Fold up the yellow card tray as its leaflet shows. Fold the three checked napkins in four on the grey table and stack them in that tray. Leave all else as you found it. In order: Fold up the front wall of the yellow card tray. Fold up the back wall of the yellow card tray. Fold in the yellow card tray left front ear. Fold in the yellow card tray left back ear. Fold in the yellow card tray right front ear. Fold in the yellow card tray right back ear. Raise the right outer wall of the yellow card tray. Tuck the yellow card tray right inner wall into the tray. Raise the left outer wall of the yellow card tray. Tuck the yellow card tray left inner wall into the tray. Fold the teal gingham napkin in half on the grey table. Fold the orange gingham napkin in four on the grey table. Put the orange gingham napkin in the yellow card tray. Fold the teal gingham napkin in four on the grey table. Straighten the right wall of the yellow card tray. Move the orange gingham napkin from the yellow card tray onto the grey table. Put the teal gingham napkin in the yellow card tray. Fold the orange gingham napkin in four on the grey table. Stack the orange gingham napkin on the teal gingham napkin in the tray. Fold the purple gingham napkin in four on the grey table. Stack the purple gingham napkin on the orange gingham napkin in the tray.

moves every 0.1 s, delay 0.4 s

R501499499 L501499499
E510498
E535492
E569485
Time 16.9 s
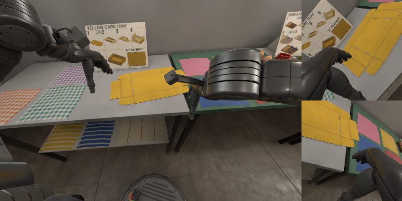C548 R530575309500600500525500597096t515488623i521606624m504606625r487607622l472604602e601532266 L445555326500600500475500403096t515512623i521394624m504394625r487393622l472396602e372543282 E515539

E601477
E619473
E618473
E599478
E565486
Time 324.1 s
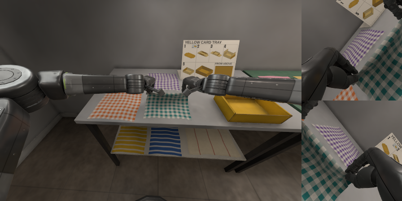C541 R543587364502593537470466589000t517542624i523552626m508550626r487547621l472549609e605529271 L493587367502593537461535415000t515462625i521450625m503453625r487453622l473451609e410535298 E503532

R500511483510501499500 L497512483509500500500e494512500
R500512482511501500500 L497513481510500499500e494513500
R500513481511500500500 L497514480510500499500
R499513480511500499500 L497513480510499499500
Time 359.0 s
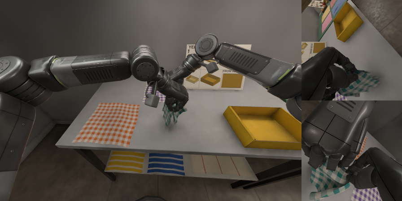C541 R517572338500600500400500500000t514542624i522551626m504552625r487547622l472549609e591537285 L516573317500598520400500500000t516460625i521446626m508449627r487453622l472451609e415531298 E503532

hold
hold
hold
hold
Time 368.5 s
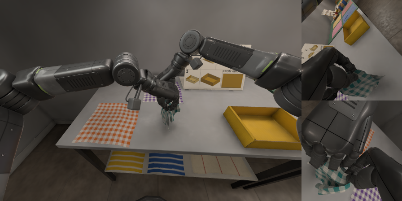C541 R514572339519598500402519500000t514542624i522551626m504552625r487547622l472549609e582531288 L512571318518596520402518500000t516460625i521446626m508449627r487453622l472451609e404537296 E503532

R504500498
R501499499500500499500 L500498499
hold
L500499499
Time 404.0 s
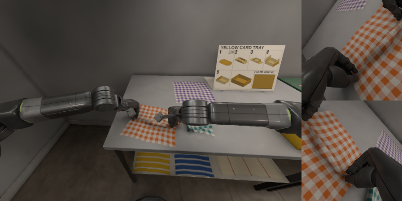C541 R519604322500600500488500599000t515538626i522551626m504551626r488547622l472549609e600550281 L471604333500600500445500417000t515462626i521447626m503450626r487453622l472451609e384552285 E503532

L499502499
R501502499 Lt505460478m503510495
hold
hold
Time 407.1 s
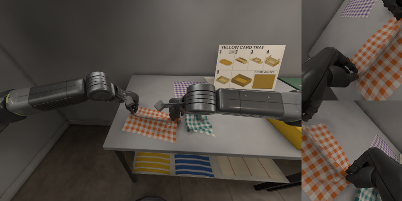C541 R519591321501600500488500599000t515541625i522551626m503548625r488547622l472549609e600543280 L471591332500600500445500416000t516458625i522446627m503455624r487453622l472451609e384547284 E503532

hold
R500500499
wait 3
R500495499 L501494499
R500491499 L501489499
R500486499e499491499 L500482499
R500483499e501489498 L500479499
R500479499 L500475498
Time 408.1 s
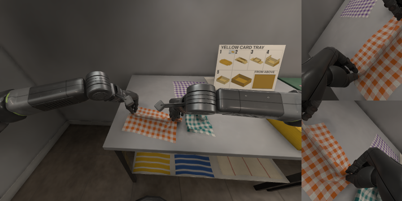C541 R519591321501600500488500599000t515541625i522551626m503548625r488547622l472549609e600543280 L471591333500600500445500416000t516458625i522446627m503455624r487453622l472451609e384547284 E503532

R500478499 L500473497e500486498
R500478499 L499475492500498500500
R500478497 L498478486500495500500
R498479494500496500500 L496483480500493500500
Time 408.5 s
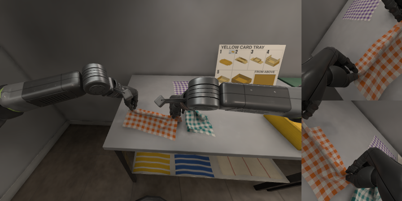C541 R519587321501600500488500599000t515541625i522551626m503548625r488547622l472549609e600540280 L471585332500600500445500416000t516458625i522446627m503455624r487453622l472451609e384544284 E503532

R497480491500492500500 L495486477500492500500
R496483489501490501500 L495489477500492500500
R497485489501490501500 L497489478500493500500
R498488490500491500500 L498491482500494500500
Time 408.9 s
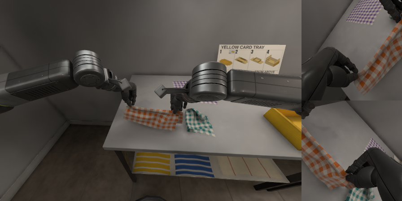C541 R519577320501600500488500599000t515541625i522551626m503548625r488547622l472549609e599536279 L471575329500600500449500414000t516458625i522446627m503455624r487453622l472451609e384539283 E503532

R498490492500493500500 L498493487500495500500
L498496493
hold
hold
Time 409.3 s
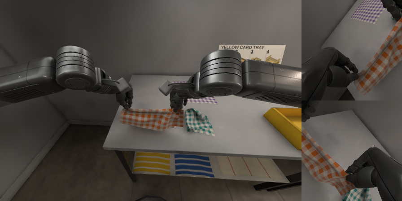C541 R518571317500600501475499597000t515541625i522551626m503548625r488547622l472549609e601534277 L469571320500600500458500409000t516458625i522446627m503455624r487453622l472451609e382536281 E503532

hold
hold
hold
hold
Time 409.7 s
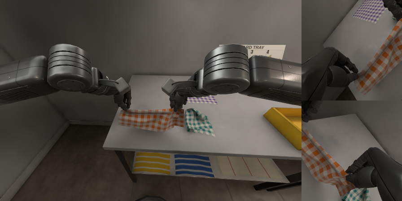C541 R517569316500600501471499596000t515541625i522551626m503548625r488547622l472549609e602534277 L468569318500600500461500408000t516458625i522445627m503455624r487453622l472451609e382535280 E503532

hold
hold
hold
hold
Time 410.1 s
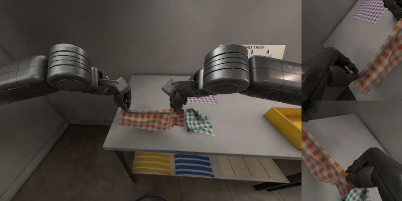C541 R517569316500600501471499596000t515541625i522551626m503548625r488547622l472549609e601534277 L468569318500600500461500408000t516458625i522445627m503455624r487453622l472451609e382535280 E503532

R499501502499500500500 L500501502499500500500
R498504506498500500500 L499504506498500500500
R497508511497500500500 L498508511497500500500
R497510514497500500500 L497510513497500500500
R497511516497500500500e494504506 L496511516497500500500e502504503
R497512517497500501500 L496512517497500501500
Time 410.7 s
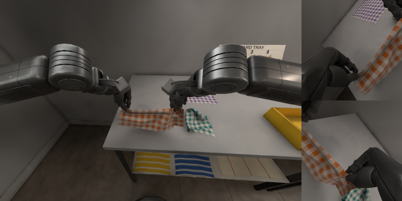C541 R517570316500600500471500596000t515541625i522551626m503548625r488547622l472549609e601534277 L468570319500600499461500408000t516458625i522445627m503455624r487453622l472451609e382535280 E503532

R498513517496500501500 L498513517496500501500
R499514517495500500500 L500514517495500500500
R501515517495500500500 L501515517495500500500
R501515517496500500500 L501516517496500500500
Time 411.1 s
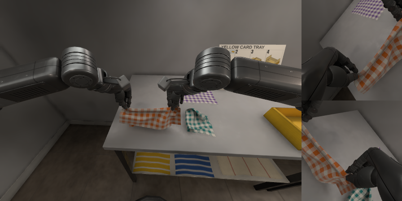C541 R515574322500600495471505596000t515541625i522551626m503548625r488547622l472549609e599536279 L467574324500600495461495408000t516458625i522445627m503455624r487453622l472451609e382537281 E503532

R501515516496500501500 L501515516496500500500
R501515516496500501500 L501515515496500500500
R501516515496500500500 L501515515496500500500
R501516515496500500500 L501516515496500500500
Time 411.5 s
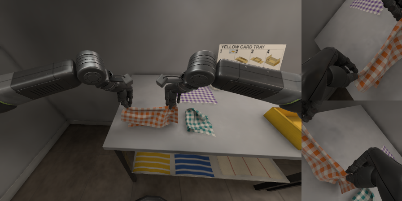C541 R515579328499599489471510595000t515541625i522551626m503549625r488547622l472549609e596539282 L466579331500599489461489409000t516458625i522445627m503455624r487453622l472451609e384540283 E503532

R501516515497500500500 L501516515497500500500
R501516515497500500500 L501516515497500501500
R501516515497500500500 L501516515497500501500e512505509
R501516515497500500500 L501516515497500500500e511504508
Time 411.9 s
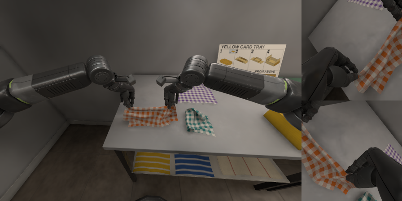C541 R515587335499598482470517594000t515541625i522551626m503549625r488547622l472549609e594543284 L467587338500598482461483410000t516458625i522445627m503455624r487453622l472451609e387543287 E503532

R501515514498500500500 L501515514498500500500
R501514512498500500500 L501514512
R501510510 L501510510499500500500
R501508507 L501508507
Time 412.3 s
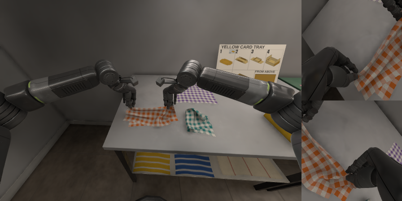C541 R516594342499597477470521593000t515542625i522551626m503549625r488547622l472549609e591547287 L467594344499597477461478411000t516458625i522445627m503455624r487453622l472451609e391546290 E503532

R500504503 L500504504
hold
hold
hold
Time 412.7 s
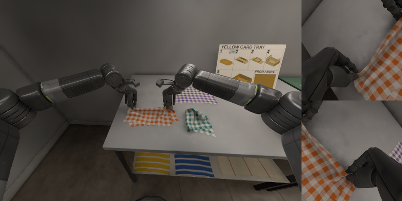C541 R516599347499597475470524592000t515542625i522551626m503549625r488547622l472549609e588550289 L467599349499597474461476411000t516458625i522445627m503455624r487453622l472451609e395548292 E503532

hold
R501498500t505534482i497481491m502493496r500502500l499503500 L501498500t503467482i497521490m502504496r500498500l500497501
R501497501t502512493i499500499m501507499r499511501l498510501 L501497500t501489493i498504497m501492500r500492500l498489502
R500496502t500486500i499517500m500518501r499522502l498522501 L501496501t499516500i499486500m500475502r500475501l499477501
R500496501t500475500i499522499m500522501r500522500l500523500e497496501 L500496501t499527501i499482500m500472502r500474500l500477500
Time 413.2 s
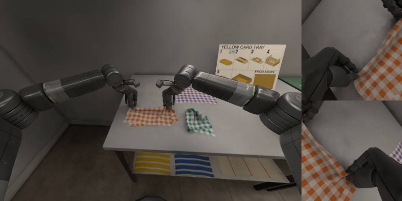C541 R516600347499597475470524593000t515542625i522551626m503549625r488547622l472549609e587551289 L467600350499597474461476411000t516458625i522445627m503455624r487453622l472451609e395549293 E503532

R500496501t500470501i499522498m500516500r501514499e498495501 L500496501t498530501i500481498m501475500
R501496501t500484500i500512499m501512499r501508498l501509499 L500496501t499515500i500489499m501489499r500491499l501491499
R500497501t500495500i500504500m500506500r500506499l501505499 L500496501t500504500l501495499
R500496501 L501495501m500501500
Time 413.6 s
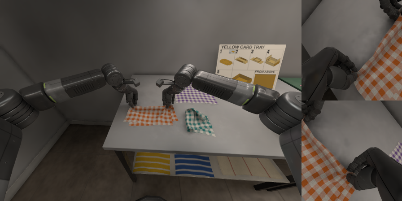C541 R516600348499597475470524593000t515543623i522556626m504556625r487558623l470559610e587551289 L467600350499597474461476411000t517457622i521442626m504446624r487443622l470440611e396549293 E503532

R500496501r500503500 L501496501
R501496500t500501500 L500497501
R500497500
L500498499
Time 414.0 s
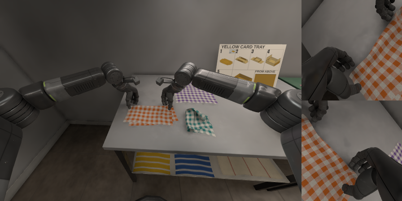C541 R516598349499597475470524593045t515516624i521577625m504576625r488575621l472577609e587549289 L467598351499597474461476411045t515483624i521423625m504423625r487423621l472422609e396548293 E503532

hold
hold
hold
R501493499 L500495499
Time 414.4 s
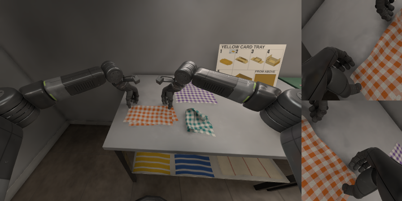C541 R516597349499597475470524593044t515517624i521576625m504576626r488577621l472578609e586549289 L467598352499597474461476411044t515483625i521423625m504424625r487423621l472421609e396548293 E503532

R501487499 L500491499
R501479498 L500485499
R502476495500498501500 L499482497
R506480489503493501500 L497481493502500500500
R510488484505487501500 L494482489504500500500
R512493480507484502500 L491487484506500500500
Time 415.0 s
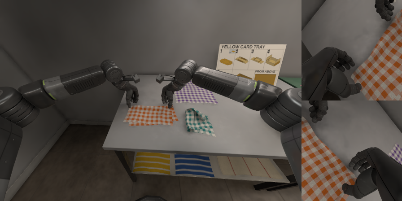C541 R516596349499597475470524593044t515517624i521576625m504576626r488577621l472578609e586548289 L467597352499597475461476411044t515483625i521423625m504424625r487423621l472421609e396547293 E503532

R512495480507484502500 L489491481507500500500
R513496480507484502500 L487495479507500499500e477496482
R512496480506484502500 L487495479507500499500e477497481
R512496480506484502500 L487496480507500500500
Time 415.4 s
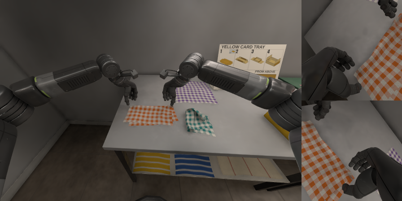C541 R518588346500598478462520590044t515517624i521576625m504576626r488577621l472578609e590546287 L466590350499597477461478410044t515483625i521423625m504424625r487423621l472421609e394545291 E503532

R513496480506484502500 L488496480507500500500
R513496482506485502500e519502482 L488495481507500500500
R511496483506486501500e517502483 L489496482506500500500
R509497486505489501500 L491496485505500500500
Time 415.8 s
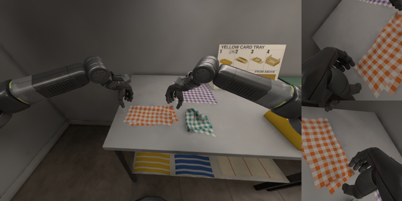C541 R523587339501599488442510581044t515517624i521576625m504576626r488577621l472578609e600548280 L461587343500599487461488409044t515483625i521423625m504424625r487423621l472421609e385544285 E503532

R506498489503492501500 L494498489504500500500
R504498494502495501500 L497498494
hold
hold
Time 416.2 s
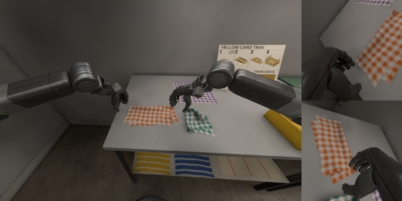C541 R528586333501600497426502568044t515517624i521576625m504576626r488577621l472578609e608550273 L456586336500600497461497408044t515483625i521423625m504424625r487423621l472421609e377544278 E503532

hold
R499500499500503500500 L502500499501500499500
R497501499501505501500 L505501498502500498500
R495502498503508502500 L507503496504499498500
